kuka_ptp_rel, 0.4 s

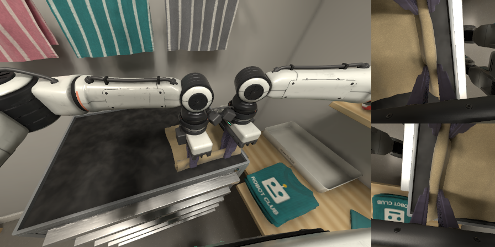R joints 102 49 -100 122 97 -86 -27, 371 -187 985, -2 -1 -100, 99 15 -2, 17. L joints 95 4 -92 97 96 -88 12, 353 -61 986, -3 0 -100, -99 -15 3, 17. Torso joints 402. Base. Head -8 45. Camera 151 -11 1374, 70 -10 -71, -14 -99 0

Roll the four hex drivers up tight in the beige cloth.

R: PTP_REL {A1 -0.76, A2 -0.17, A3 -0.23, A4 -0.83, A5 1.26, A6 -0.49, A7 -0.82}
R: GRIP(12.3)
L: PTP_REL {A1 -1.11, A2 -0.07, A3 0.05, A4 -0.58, A5 0.87, A6 0.15, A7 -0.42}
L: GRIP(12.2)
